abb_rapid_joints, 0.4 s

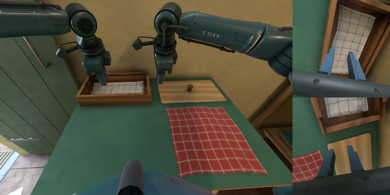R joints 102 29 -87 94 -91 93 -24, 509 -97 118, 21 0 -98, 98 -2 21, 28. L joints 118 30 -110 93 103 -77 148, 521 122 118, 22 -1 -98, 98 -2 22, 28. Torso joints 245. Base. Head -5 42. Camera 112 -8 379, 74 -7 -67, -9 -100 0
T_ROB_R: MoveAbsJ [101.5,28.6,-87.1,93.7,-90.7,92.8,-23.6], vmax, fine, tool0;
T_ROB_R: g_MoveTo 28.0;
T_ROB_L: MoveAbsJ [117.9,29.7,-110.0,92.9,103.1,-77.0,148.3], vmax, fine, tool0;
T_ROB_L: g_MoveTo 28.3;
Set_torso [245.3];
Set_base [0.0,0.0,0.0];
Set_head [-5.2,42.4];

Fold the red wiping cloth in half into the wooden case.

T_ROB_R: MoveAbsJ [101.7,45.4,-87.2,110.3,-86.4,94.1,-22.7], vmax, fine, tool0;
T_ROB_R: g_MoveTo 34.0;
T_ROB_L: MoveAbsJ [118.5,21.0,-108.4,98.1,107.3,-76.6,160.2], vmax, fine, tool0;
T_ROB_L: g_MoveTo 32.3;
Set_torso [246.1];
Set_base [-0.1,0.1,0.0];
